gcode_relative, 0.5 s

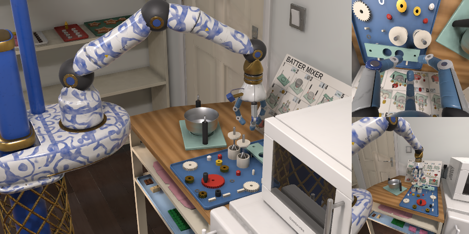R 565 -245 936, -2 0 -100, 38 92 0, 38, tips 0 -27 146, 23 14 146, -24 14 147. Base. Camera -266 -1564 1753, 35 82 -45, 91 -41 -4

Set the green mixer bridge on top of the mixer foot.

G91 G1 X39.5 Y-54.4 Z-41.5 A-0.3 B-0.5 C-0.5 S38.5
